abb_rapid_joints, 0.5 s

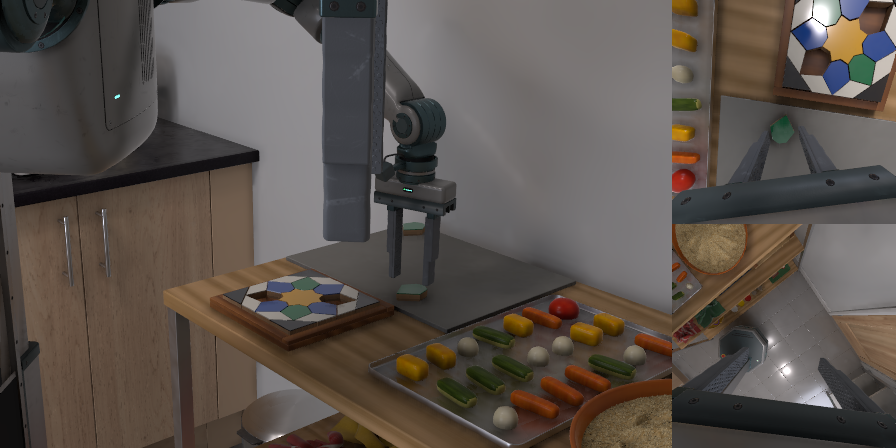R joints -2 120 8 125 118 -78 34, 405 -446 1331, 0 0 -100, 0 -100 0, 128. L joints 73 74 -114 107 71 -54 -77, 433 494 909, -1 0 -100, -89 47 1, 53. Torso joints 916. Base. Camera 444 -994 1487, -9 94 -32, 100 10 1
T_ROB_R: MoveAbsJ [-1.8,119.6,8.0,124.6,117.9,-78.0,34.3], vmax, fine, tool0;
T_ROB_R: g_MoveTo 128.0;
T_ROB_L: MoveAbsJ [73.5,73.7,-114.1,106.9,71.1,-54.1,-77.3], vmax, fine, tool0;
T_ROB_L: g_MoveTo 52.7;
Set_torso [916.4];
Set_base [0.0,0.0,0.0];

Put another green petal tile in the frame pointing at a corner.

T_ROB_R: MoveAbsJ [-2.0,119.6,8.1,124.5,117.9,-78.0,34.2], vmax, fine, tool0;
T_ROB_L: MoveAbsJ [73.2,73.4,-114.0,106.5,70.7,-53.7,-77.1], vmax, fine, tool0;
Set_base [-0.2,0.0,0.0];
